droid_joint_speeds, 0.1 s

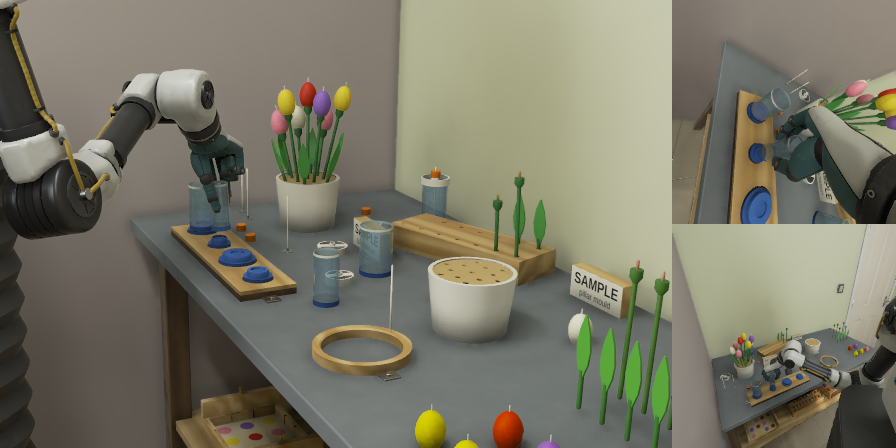R joints -1 14 114 11 -75 -12, 437 -296 93, 4 -18 -98, 97 25 0, 24, tips 14 27 124, 24 65 125, 6 67 125, -10 44 56, -22 42 51. Torso joints 443. Base. Camera -975 -1005 523, 90 32 -29, 34 -94 1

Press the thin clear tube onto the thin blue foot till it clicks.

[0.00, 0.00, 0.00, 0.00, 0.00, 0.00, 0.91, 0.008, 0.020, -0.012, 0.000, 0.000, 0.000, 0.000, 0.000, 0.000, 0.000, 0.000, 0.000, 0.000, 0.000, 0.000, 0.000, 0.000, 0.000, 0.00]
